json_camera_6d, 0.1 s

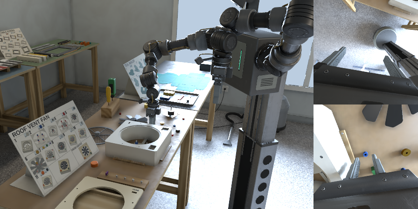R -26 121 1900, -3 93 37, 30 -35 89, 36. L 235 -36 1233, -3 93 37, 28 -35 90, 110. Base. Camera 878, 3 -93 -38
{"right": {"position": [-0.026, 0.121, 1.900], "rotation": [-0.954, -0.141, 0.266, 0.299, -0.349, 0.888], "gripper": 0.036}, "left": {"position": [0.235, -0.036, 1.233], "rotation": [-0.961, -0.134, 0.244, 0.276, -0.350, 0.895], "gripper": 0.110}, "base": [0.000, 0.000, 0.000]}

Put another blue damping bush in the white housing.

{"right": {"position": [-0.027, 0.132, 1.903], "rotation": [-0.954, -0.141, 0.266, 0.300, -0.349, 0.888], "gripper": 0.036}, "left": {"position": [0.235, -0.036, 1.233], "rotation": [-0.961, -0.133, 0.244, 0.276, -0.349, 0.895], "gripper": 0.110}, "base": [0.000, 0.000, 0.000]}
